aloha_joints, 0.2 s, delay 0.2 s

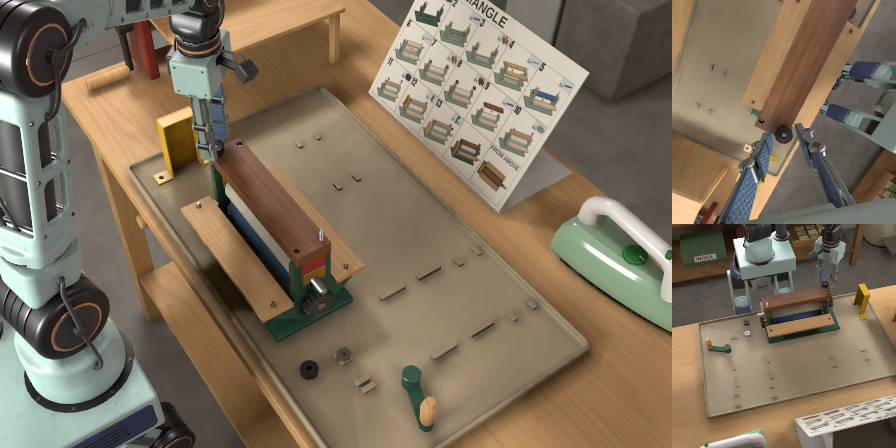R joints -13 6 20 111 -2 63 83, 369 211 231, 0 0 -100, -75 -66 0, 41. Torso joints 368. Base. Camera -9 -695 1112, 37 55 -75, 83 -56 0
[-0.235, 0.107, 0.345, 1.933, -0.041, 1.105, 1.447, 0.30, 0.368, 0.000, 0.000, 0.000]

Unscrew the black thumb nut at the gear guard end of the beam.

[-0.236, 0.115, 0.345, 1.946, -0.045, 1.083, 1.450, 0.30, 0.368, 0.000, 0.000, 0.000]
